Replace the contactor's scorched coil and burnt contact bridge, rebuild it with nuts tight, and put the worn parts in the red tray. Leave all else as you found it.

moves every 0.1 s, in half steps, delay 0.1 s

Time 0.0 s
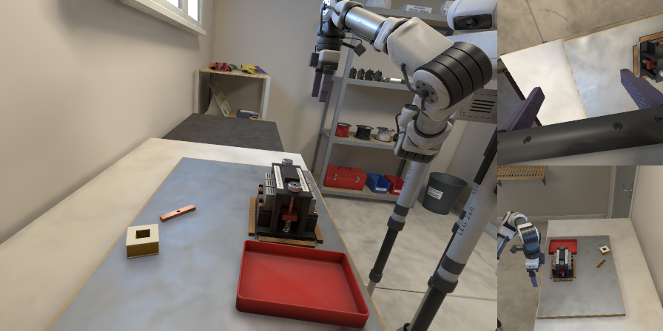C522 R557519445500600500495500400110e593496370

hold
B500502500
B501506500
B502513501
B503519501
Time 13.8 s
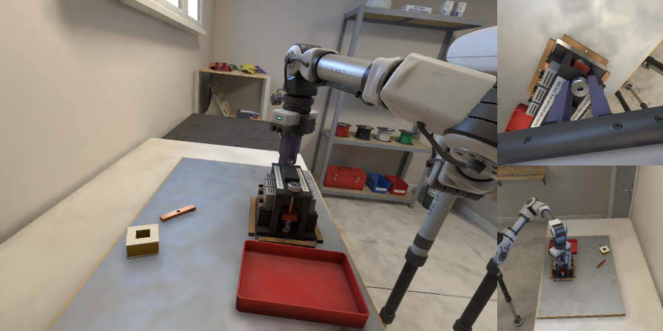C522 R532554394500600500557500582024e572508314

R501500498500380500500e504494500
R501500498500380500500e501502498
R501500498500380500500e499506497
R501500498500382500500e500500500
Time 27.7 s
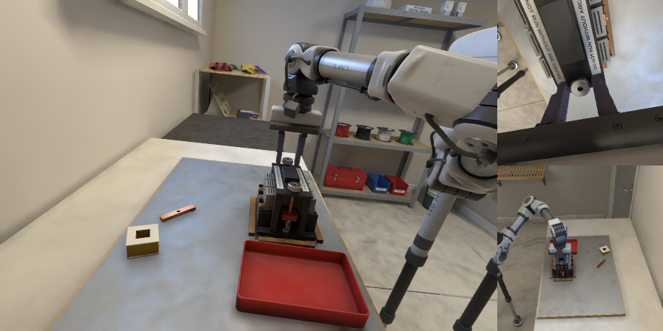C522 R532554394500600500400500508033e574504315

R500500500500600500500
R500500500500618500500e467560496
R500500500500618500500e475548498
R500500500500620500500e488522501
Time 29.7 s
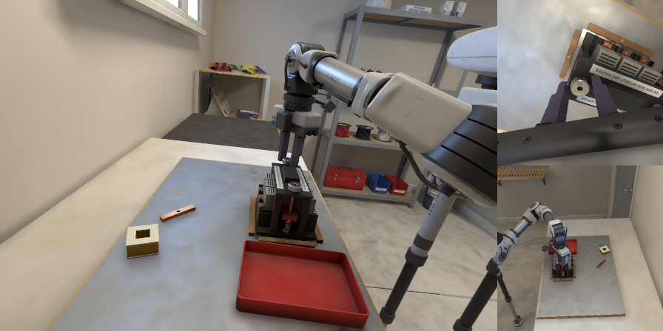C522 R532554394500600500546500411033e568515314

R500500500498620499500e497502501
R500500500498620499500e499498502
R500500500500612500478e496510500
R500500500500570500500
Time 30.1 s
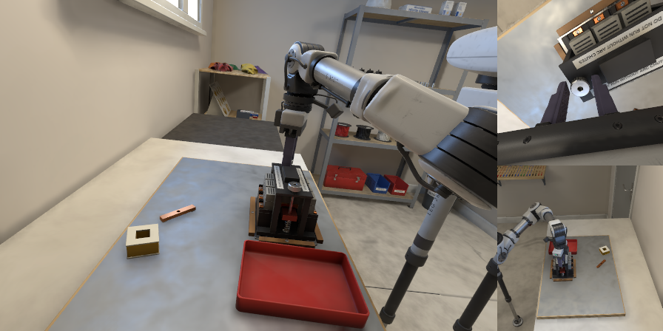C522 R532554394500600500459500409033e568516314

hold
hold
R500500500500500500500
hold
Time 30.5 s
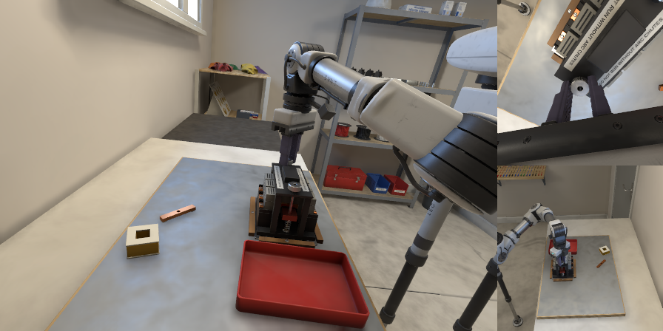C522 R532554394500600500434500425024e567518314

R500500500500492500490
R500500500500450500500
R500500500500406500500
R500500500500384500500e530444500
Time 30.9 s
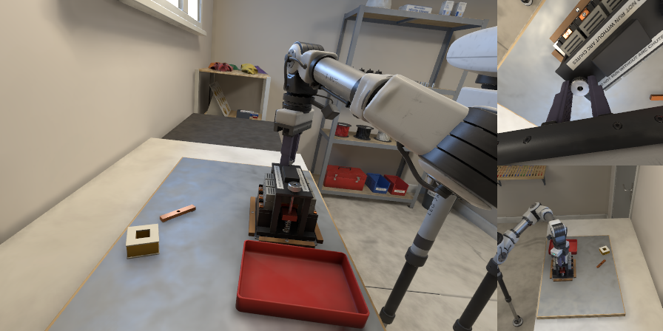C522 R532554394500600500454500411024e568516314

R500500500500380500500e527450503
R500500500500380500500e514474502
R500500500500382500500e500500500
R500500500500382500500e496508498
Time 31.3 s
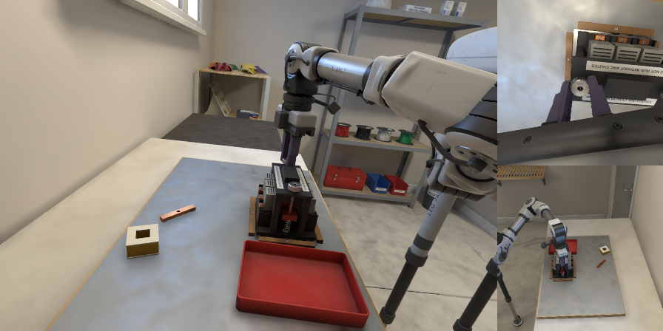C522 R532554394500600500540500408024e572507315

R500500500500380500500e501500498
R500500500500380500500e500498500
R500500500500380500500e500498500
R500500500500380500500e500500500
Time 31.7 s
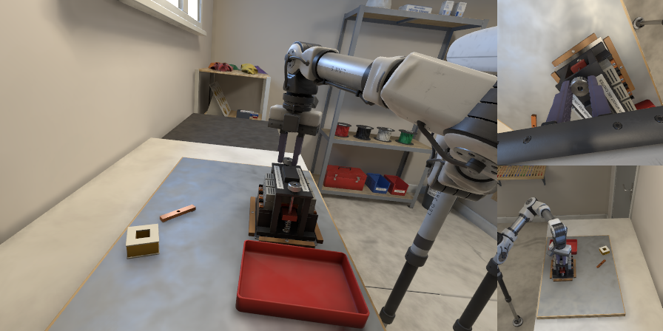C522 R532554394500600500597500474024e572507314

R500500500499382502500e503498499
R500500500500382500500e502496501
R500500500500380500500e500500500
R500500500499380502500e496508498
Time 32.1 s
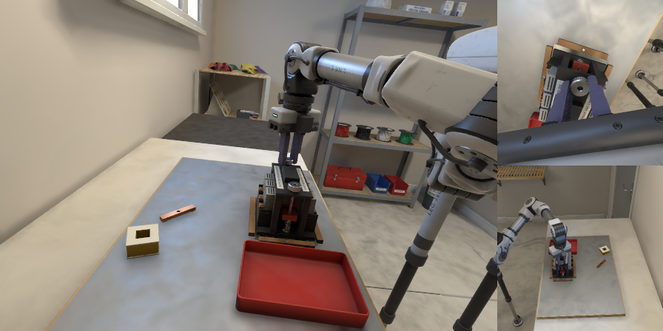C522 R532554394500600500574500567024e572507314

R500500500500380500500e502496501
R500500500500380500500e502496501
R500500500500380500500e500502500
R500500500500382500500e500500500
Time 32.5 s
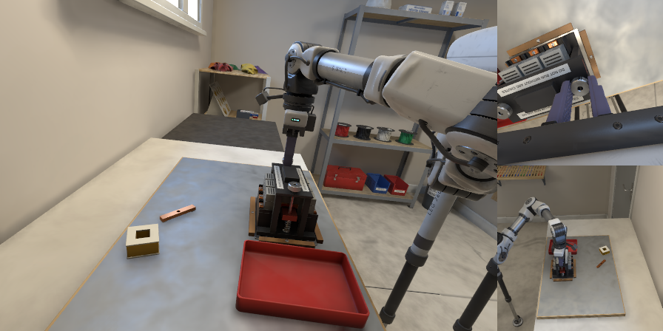C522 R532554394500600500494500600024e572507314

R500500500500380500500e500500500
R500500500500380500500e496508500
R500500500500380500500e502496501
R500500500500382500500e502496501
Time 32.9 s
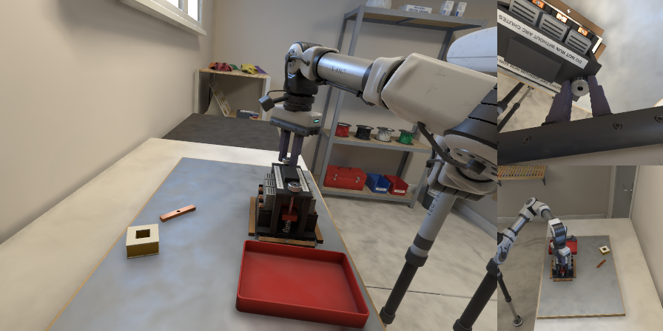C522 R532554394500600500425500566024e572508314

R500500500500390500500e505488502
R500498500500430500500
R500494500500474500500
hold
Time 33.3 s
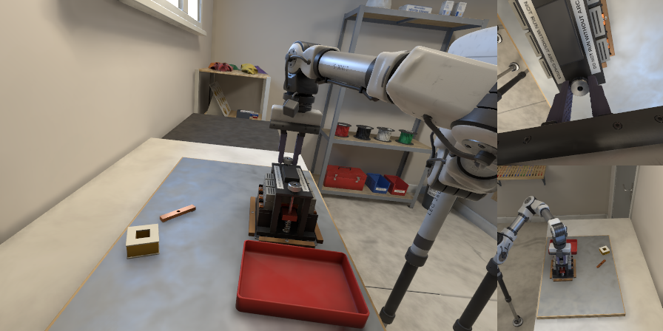C522 R532553394500600500400500508024e574504315

hold
hold
R500484500
R503468503500506500500
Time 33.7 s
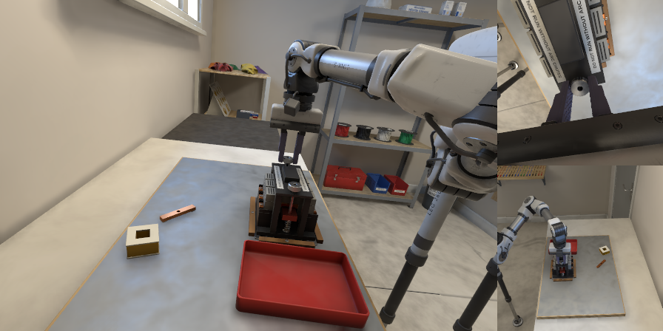C522 R532552394500600500400500508024e574504315

R520462520500536500500
R539464539498568499500
R552476551498592499500e459520523
R558488556500604500500e448534529
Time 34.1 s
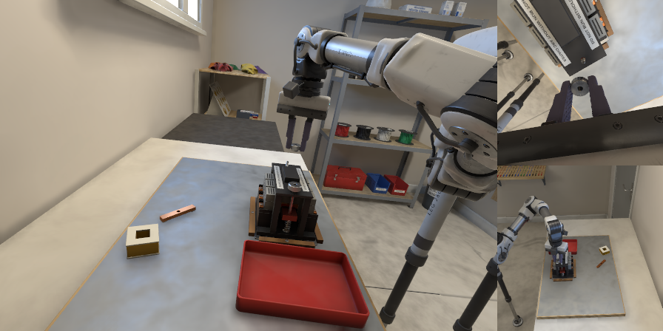C522 R537545399500600499409500542024e572503317

R557494554501608498500e443538534
R554500550501608498500e445536539
R546520544500608500500e462522531
R535540535500606500500e472520523
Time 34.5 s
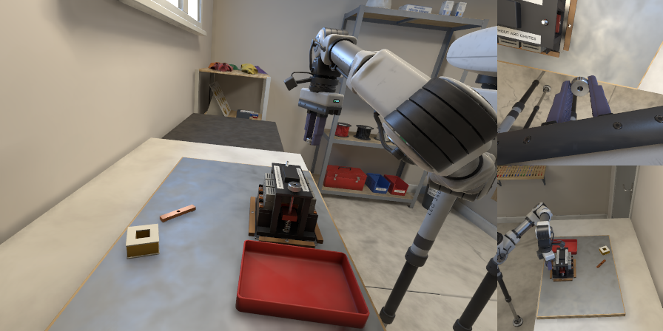C522 R550545412500600500478500598024e559511326

R523556521501606498500e480526511
R514568513501608498500e487530501
R508574508500608500500e486540498
R505576504500608500500e488540497
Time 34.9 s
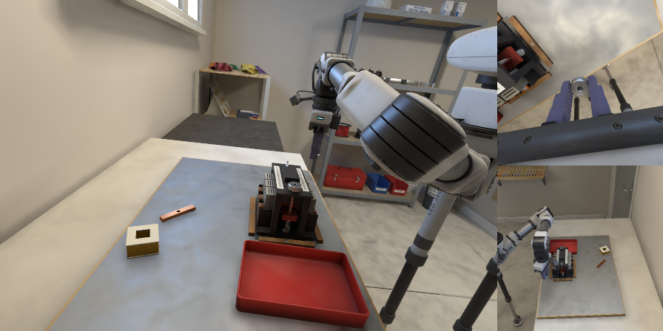C522 R554559416500600499555501584024e555518328

R504578502500608500500e490544493
R502580501501604498500e486560496
R502572501501586498500
R500558500500562500500
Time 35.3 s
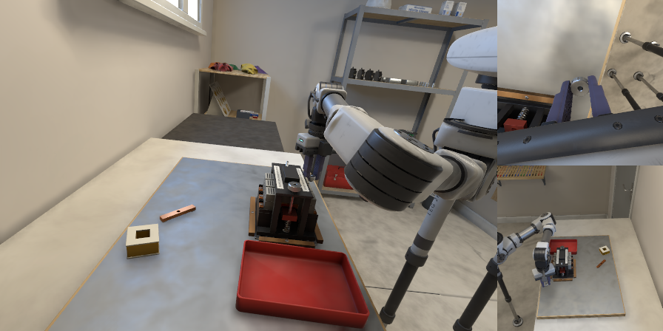C522 R555575416501600500595500531024e552526327

R500540500502534501500
R500526500502512501510
R500514500
R500504500
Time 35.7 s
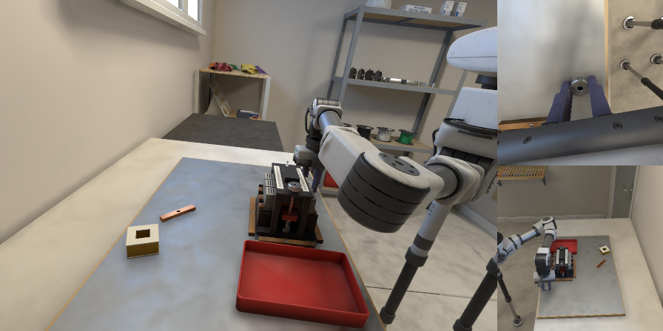C522 R555582416500600500600500509024e551535327

hold
hold
hold
hold
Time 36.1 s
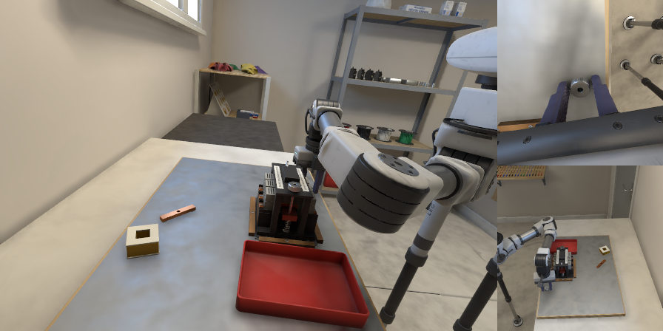C522 R555583416500600500600500509034e551535327

hold
R500484500
R500466500
R500446500
R499428497498506499503e506452501
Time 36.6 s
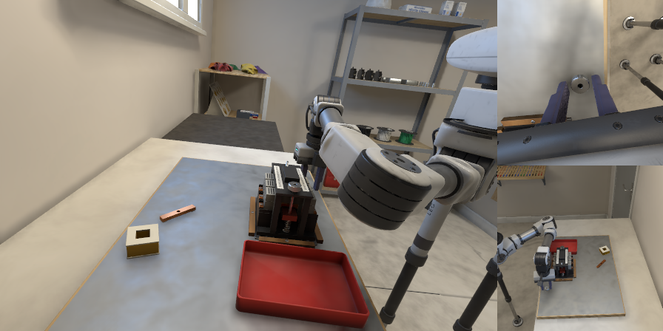C522 R555579416500600500600500509034e552533327

R493408486498532499500e523426493
R488396473500560500500e540418478
R479404449500580500500e545454463
R467422426500590500500e551484448
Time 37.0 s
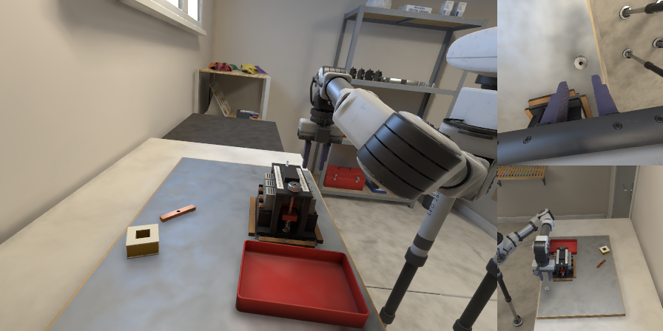C522 R553557412500600500598500479036e559517323

R458444407500596500500e546524441
R455458399498600499500e529556449
R456474397498598499500e525562459
R455486399498594499500e544532454
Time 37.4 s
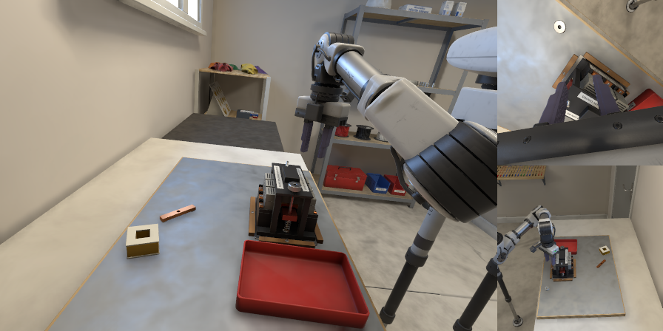C522 R545546394500600500566501425037e565523314

R454492397498592499500e562508449
R453498394497590501500e569496452
R457516404499580502500e569494458
R465534421500564500500e566488466
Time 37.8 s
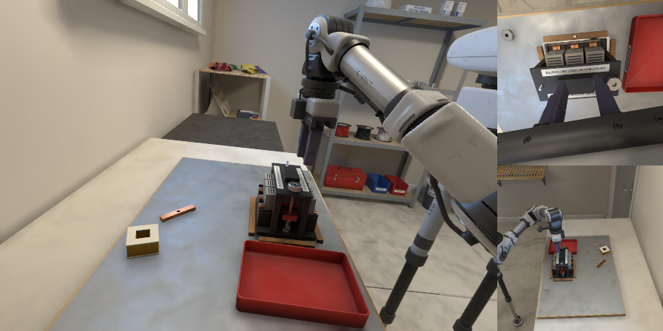C522 R535544369500600500496500400037e581526301

R480540452498540499500e549482478
R493538482497516501500e536476488
R498530499e525478493
R500520500500500500475e516480498
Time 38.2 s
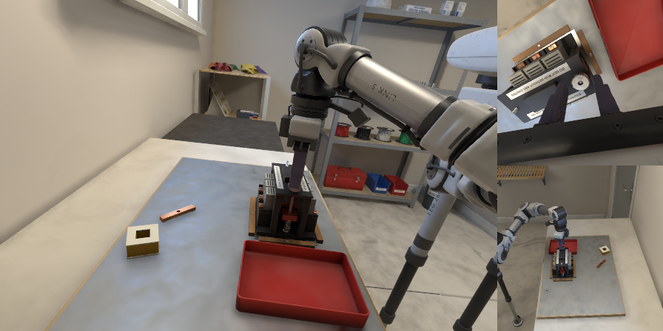C522 R531553361500600500472500404037e589522298

R500512500
hold
hold
hold
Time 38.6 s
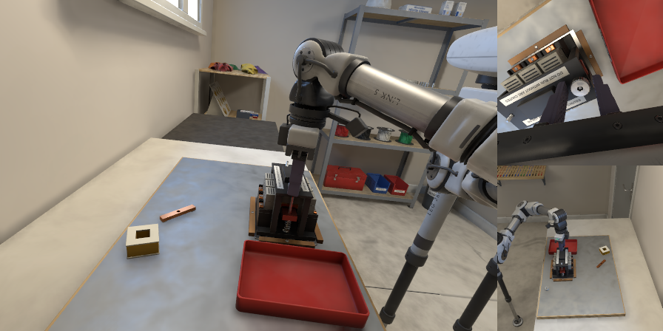C522 R531555361500600500472500404028e590521298

hold
hold
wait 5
R501500503500452500500
R501500503500402500500
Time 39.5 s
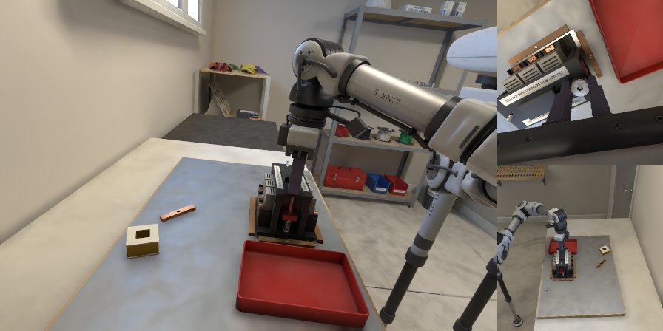C522 R531555361500600500476500403023e591520298

R501500503500384500500e525446507
R501500503500382500500
R501500503499382502500
R501500503499382502500e513476506
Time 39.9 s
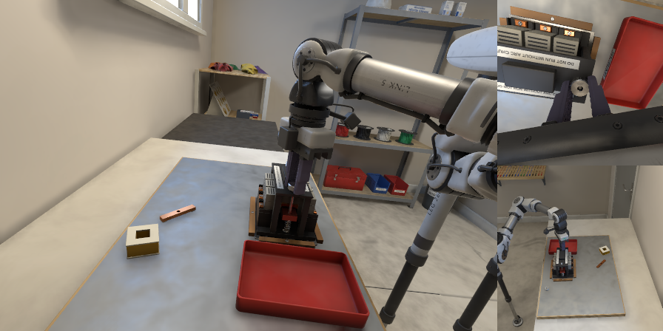C522 R531555361500600500558500418023e596508300

R501500503500382500500e504494502
R501500503502382501500e502498501
R501500503502382501500e498504499
R501500503502382501500e500502500
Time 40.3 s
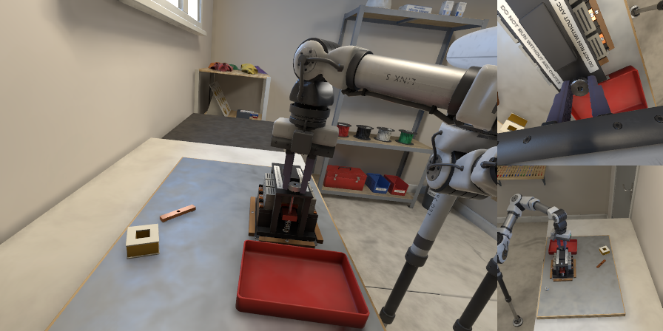C522 R531555361500600499598500481023e597507300

R501500503502382501500e502498501
R501500503502382501500e500500500
R501500503500382500500e500500500
R501500503499382502500e498504499
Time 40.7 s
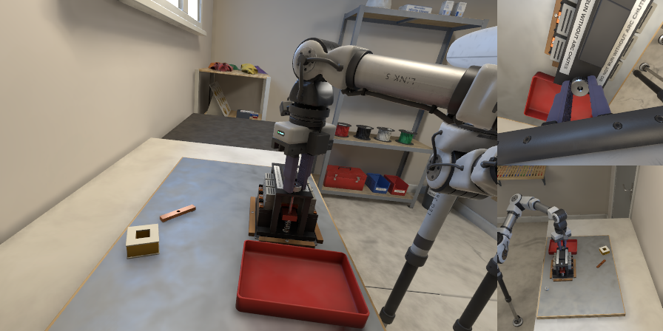C522 R531555361500600500570500571023e596507301

R501500503499382502500e501502498
R501500503499382502500e502496501
R501500503500382500500e498504499
R501500503500382500500e500500500
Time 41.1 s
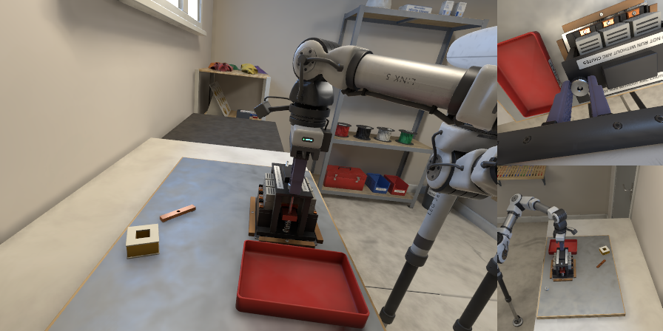C522 R531554361500600500501500600023e597507300

R501500503500382500500e502496501
R501500503500382500500e496506498
R501500503500382500500e500500500
R501500503500382500500e502498501
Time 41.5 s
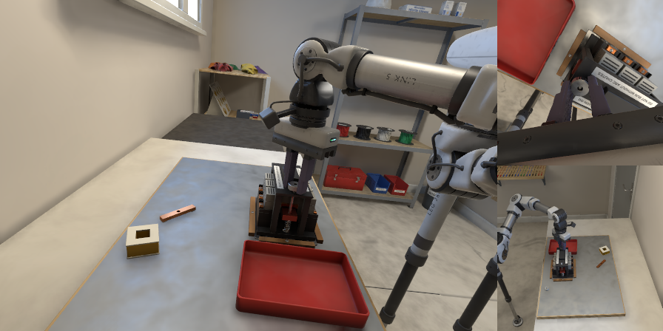C522 R531554361500600500417500556023e597508300

R501500503500382500500e507486505
R501500503500390500510e502494501
R501500503500430500500
R501500503500474500500e498504499
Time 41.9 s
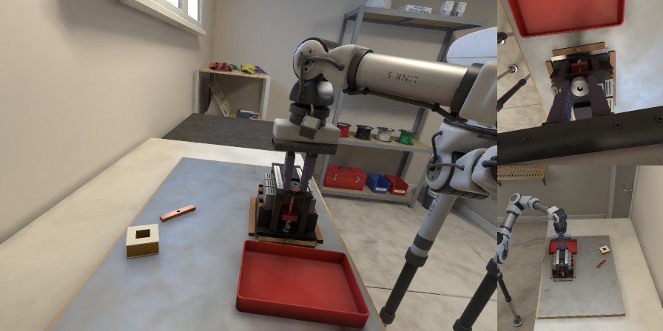C522 R531554361500600500401500485023e597506301

hold
hold
R500500500
hold
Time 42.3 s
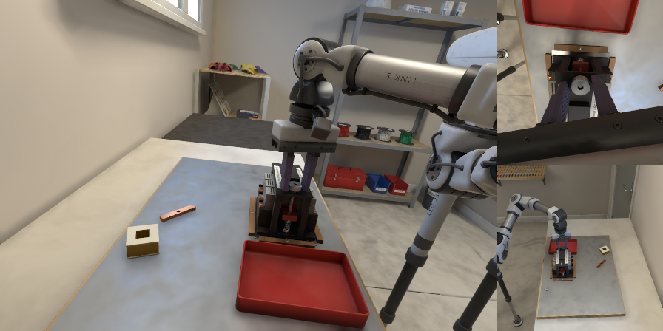C522 R531554361500600500403500474033e597507301

hold
hold
R500500500500550500500
R500500500500600500500
R500500500500618500500
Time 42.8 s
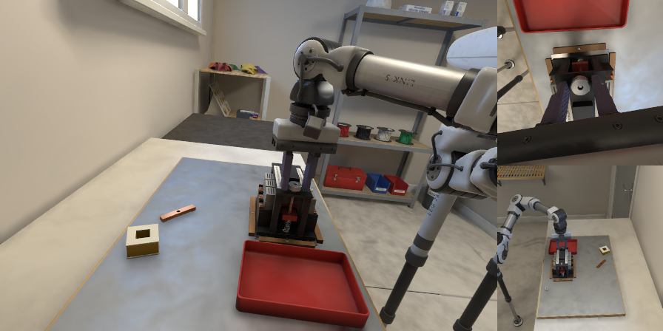C522 R531554361500600500401500510033e595511299

R500500500500618500500e487528494
R500500500500618500500e493516497
R500500500500620500500e498502499
R500500500500620500500e503498499
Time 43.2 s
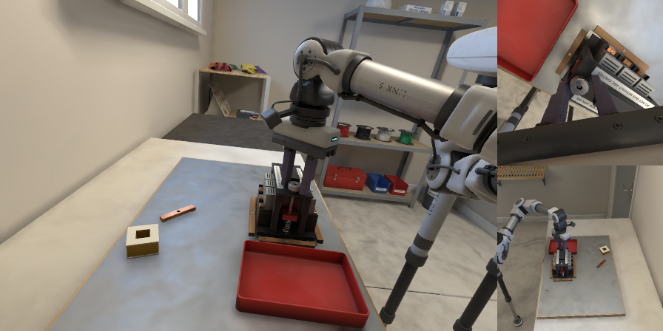C522 R531554361500600500445500584033e593516299

R501500498500620500500e500500500
R500500500500620500500e502496501
R500500500500618500500e498504499
R500500500500618500500e500500500
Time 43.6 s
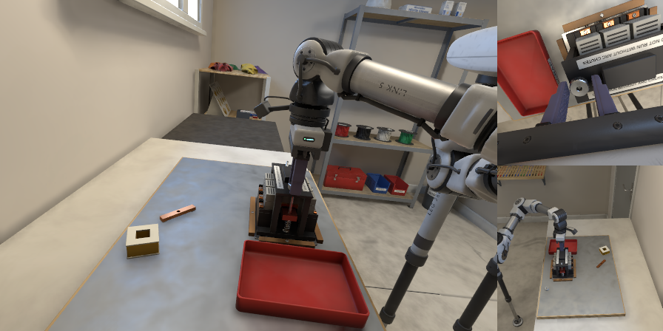C522 R531554361500600500520500598033e593515299

R500500500500620500500e500502500
R500500500500620500500e500500500
R500500500500620500500e500500500
R500500500500618500500e498504499
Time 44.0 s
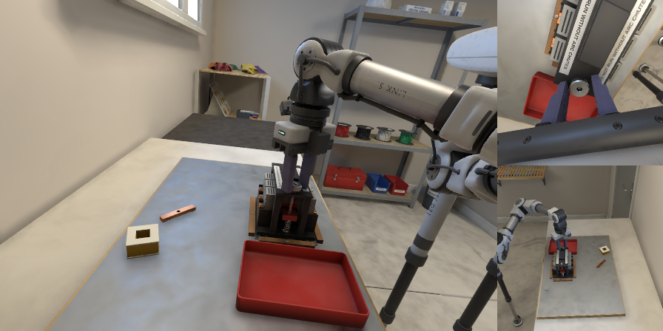C522 R531554361500600500589500546033e593516299

R500500500500618500500e502498501
R500500500500620500500e497502501
R500500500500620500500e500498500
R500500500500620500500e500500500
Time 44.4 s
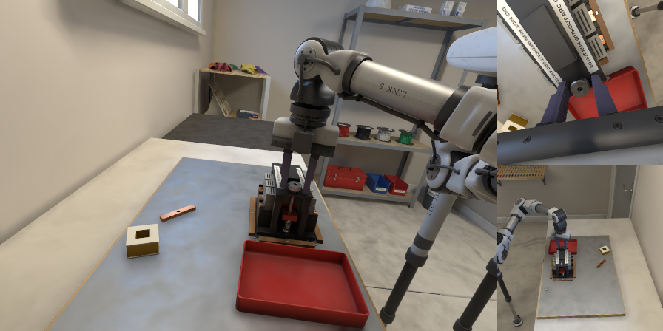C522 R531554361500600500586500449033e593516298

R501500498500618500500e499500502
R500500500500618500500e504492502
R500500500498620499500e499494502
R500500500498620499500e497500501
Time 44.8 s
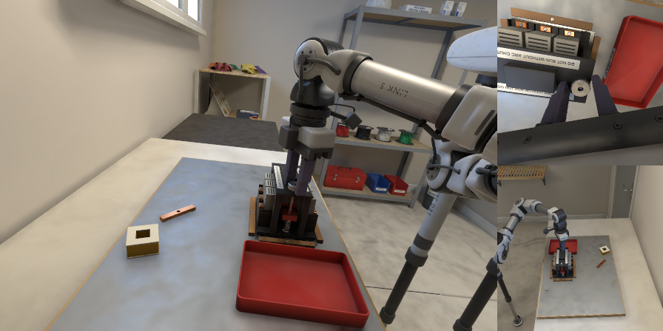C522 R531554361500600500515500401033e593515299

R500500500500612500478e492516499
R500500500500570500500
R500500500500526500500
hold
